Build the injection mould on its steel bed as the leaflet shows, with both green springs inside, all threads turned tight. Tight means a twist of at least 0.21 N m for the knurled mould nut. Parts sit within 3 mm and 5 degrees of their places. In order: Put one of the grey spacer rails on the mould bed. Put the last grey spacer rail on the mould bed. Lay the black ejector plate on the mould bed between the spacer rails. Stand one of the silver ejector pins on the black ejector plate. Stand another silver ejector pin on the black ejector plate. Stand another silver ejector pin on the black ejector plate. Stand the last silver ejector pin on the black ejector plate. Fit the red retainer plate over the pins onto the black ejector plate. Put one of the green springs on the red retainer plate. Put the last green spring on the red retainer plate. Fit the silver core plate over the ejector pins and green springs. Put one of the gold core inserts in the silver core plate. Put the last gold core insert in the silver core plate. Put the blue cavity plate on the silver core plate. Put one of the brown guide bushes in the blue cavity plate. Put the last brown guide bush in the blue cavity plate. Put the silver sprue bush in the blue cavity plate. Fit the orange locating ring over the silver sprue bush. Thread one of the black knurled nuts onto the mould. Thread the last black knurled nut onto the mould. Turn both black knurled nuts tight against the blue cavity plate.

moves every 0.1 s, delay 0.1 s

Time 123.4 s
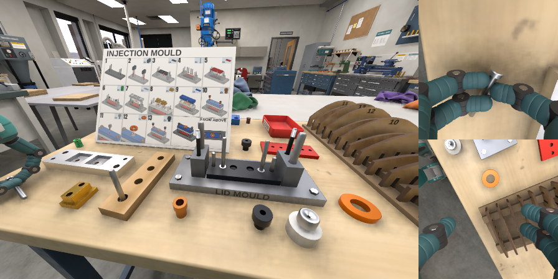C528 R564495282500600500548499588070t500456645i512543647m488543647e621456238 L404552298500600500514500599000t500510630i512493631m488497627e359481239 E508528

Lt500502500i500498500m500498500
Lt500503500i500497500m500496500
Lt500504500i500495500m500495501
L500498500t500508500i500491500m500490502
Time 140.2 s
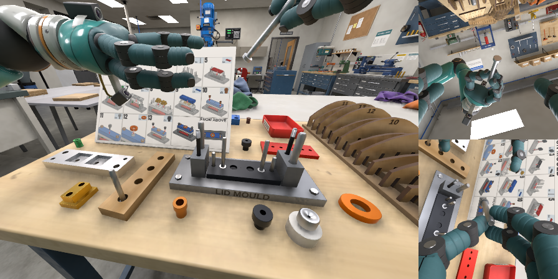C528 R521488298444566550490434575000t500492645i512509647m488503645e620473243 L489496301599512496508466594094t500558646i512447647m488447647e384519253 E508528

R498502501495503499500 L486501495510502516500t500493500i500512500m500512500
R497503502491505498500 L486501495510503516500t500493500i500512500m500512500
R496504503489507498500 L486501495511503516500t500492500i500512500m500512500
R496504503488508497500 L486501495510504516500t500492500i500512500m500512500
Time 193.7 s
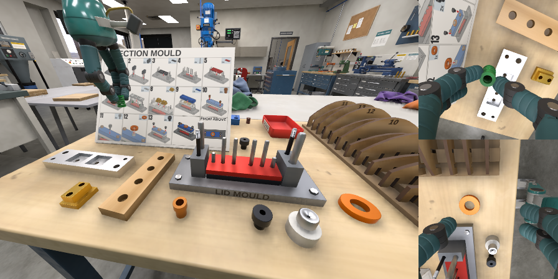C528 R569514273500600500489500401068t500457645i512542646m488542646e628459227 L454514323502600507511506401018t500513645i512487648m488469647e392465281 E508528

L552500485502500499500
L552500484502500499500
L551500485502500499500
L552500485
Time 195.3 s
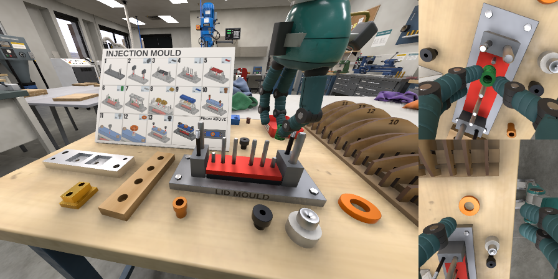C528 R569514273500600500488500401068t500457645i512542646m488542646e628459227 L528525301504599514511513402018t500513645i512487648m488469647e451472293 E508528

hold
L500500500
hold
L499501500
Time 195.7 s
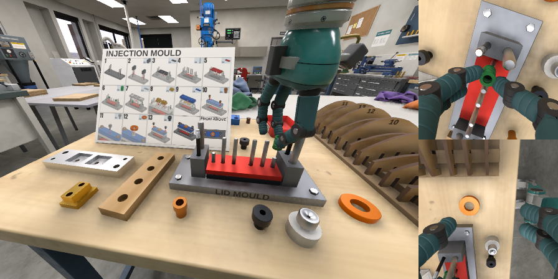C528 R569514273500600500489500401068t500457645i512542646m488542646e628459227 L528527301505599514511513402018t500513645i512487648m488469647e451473293 E508528

L500504500498500500500
L500508500496500499500
L500511500496500499500
L499512501497500500500
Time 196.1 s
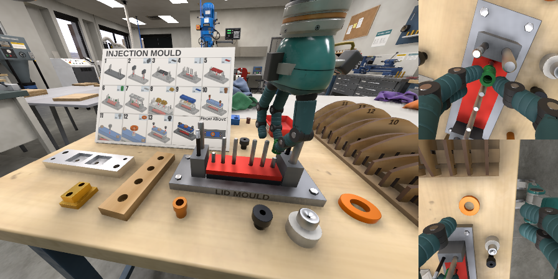C528 R569514273500600500488500401068t500457645i512542646m488542646e628459227 L528530301505599510512509401018t500513645i512487648m488469647e450475293 E508528

L500510500498500500500
L500507500
L500504500
hold
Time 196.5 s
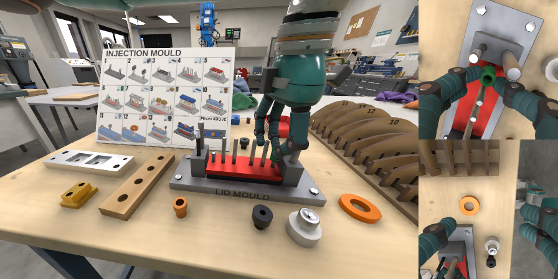C528 R569514273500600500489500401068t500457645i512542646m488542646e628459227 L528533301505600508511507401018t500513645i512487648m488469647e450477293 E508528

hold
L500506500
L500512500
L500512500
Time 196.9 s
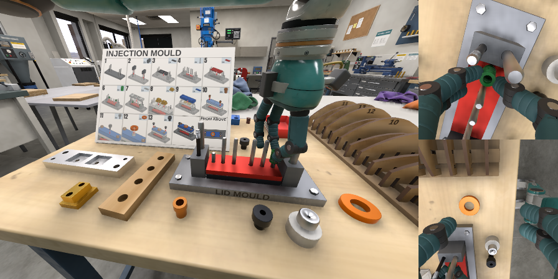C528 R569514273500600500489500401068t500457645i512542646m488542646e628459227 L528536301505600508512507401018t500513645i512487648m488469647e450478293 E508528

L500508500
L500504500
hold
hold
Lt500501501i500503499
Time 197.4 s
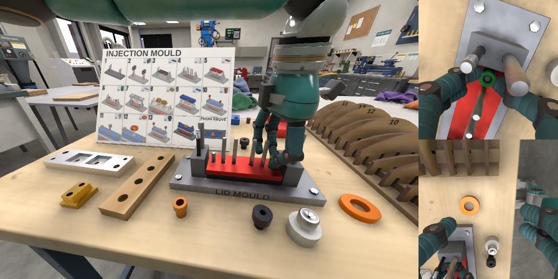C528 R569514273500600500489500401068t500457645i512542646m488542646e628459227 L528538301506600508512507401018t500513645i512487648m488469647e450479292 E508528

Lt500501500i500501500
Lt500502500i500499500m500498500
Lt500502499i500497500m500497500
Lt500503500i500496500m500495500
Lt500511500i500488499m500492500
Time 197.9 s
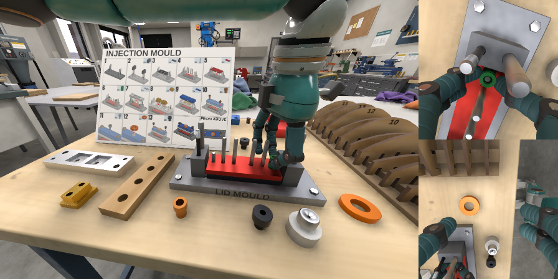C528 R569514273500600500489500401068t500457645i512542646m488542646e628459227 L528538301505600508512507401022t500515645i512485648m488467647e450479292 E508528

Lt500513501i500487499m500494500
Lm500498500
Lm500503499
Li500498500m500505500
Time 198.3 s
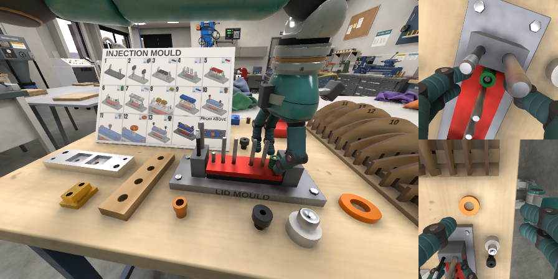C528 R569514273500600500489500401068t500457645i512542646m488542646e628459227 L528538301505600508512507401043t500527646i512473647m488462647e450479292 E508528

Lm500507500
Lm500507500
L500494500m500506500
L500483500
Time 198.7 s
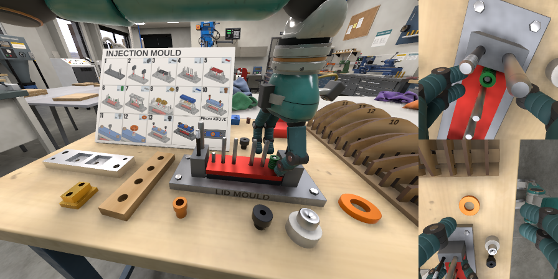C528 R569514273500600500488500401068t500457645i512542646m488542646e628459227 L528538301505600508512507401041t500528646i512472647m488469647e450479292 E508528

L500471500
L500461500
L496457498
L490458495499500501500
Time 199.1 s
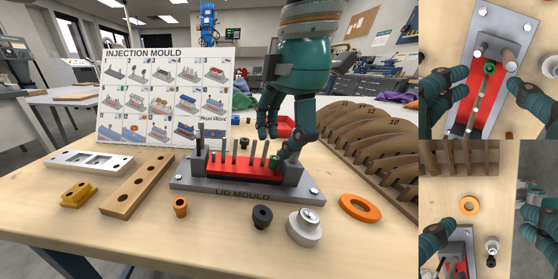C528 R569514273500600500489500401068t500457645i512542646m488542646e628459227 L528524301506599508512508401040t500528646i512472647m488472647e450470293 E508528

L479469490498500501500
L466485484497500501500
L458497481497500502500
L456500480497500503500
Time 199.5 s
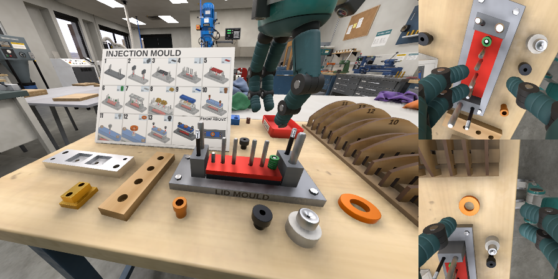C528 R569514273500600500489500401068t500457645i512542646m488542646e628459227 L517514295504600506511505401040t500529646i512472647m488472647e438466294 E508528

L457500479496500503500
L459501480496500502500
L465501483e467494496
L474500488498500501500e476489496
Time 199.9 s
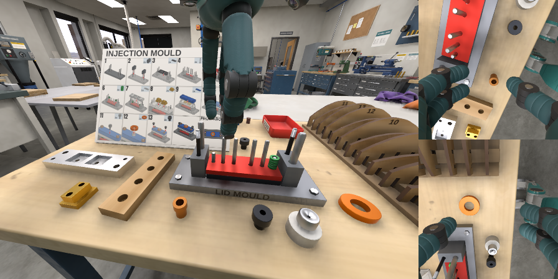C528 R569514273500600500488500401068t500457645i512542646m488542646e628459227 L498514287501600502511502401040t500529646i512472647m488472647e422466293 E508528

L484500493e486493497
L493500497499500501500
hold
hold
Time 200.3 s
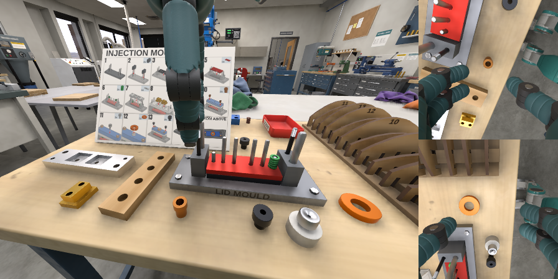C528 R569514273500600500488500401068t500457645i512542646m488542646e628459227 L492514284500600501511500401040t500529646i512472647m488472647e418464292 E508528

hold
B500501500
B499503499
B499505497
